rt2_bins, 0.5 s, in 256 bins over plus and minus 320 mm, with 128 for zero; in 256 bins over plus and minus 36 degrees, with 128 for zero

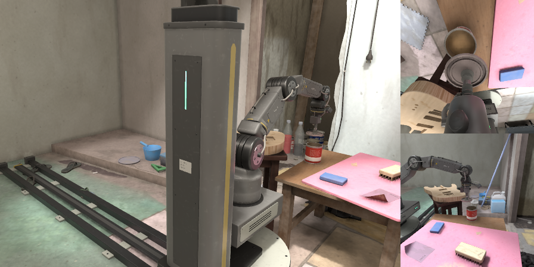R 681 -3 543, -1 -1 -100, 0 -100 1, 0. Base. Camera -830 -579 962, 73 63 -27, 66 -75 2

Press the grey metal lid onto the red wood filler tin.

0 140 130 122 128 128 128 255 128 128 128
